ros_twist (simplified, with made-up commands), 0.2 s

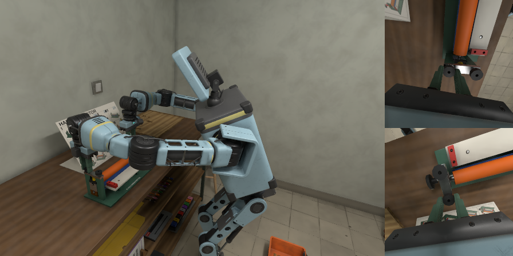R 533 -50 158, 1 0 -100, 42 91 0, 26. L 649 229 159, 1 0 -100, -86 50 -1, 26. Base. Camera 226 1009 719, -2 -91 -41, -100 0 5

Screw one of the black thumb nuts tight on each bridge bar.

right_twist: {linear: {x: 0.004, y: 0.000, z: 0.000}, angular: {x: 0.00, y: 0.02, z: -2.00}}
right_gripper: {position: 0.000}
left_twist: {linear: {x: 0.002, y: 0.000, z: 0.000}, angular: {x: 0.00, y: 0.00, z: -1.91}}
left_gripper: {position: 0.000}
cmd_vel: {linear: {x: 0.000, y: 0.000}, angular: {z: 0.00}}
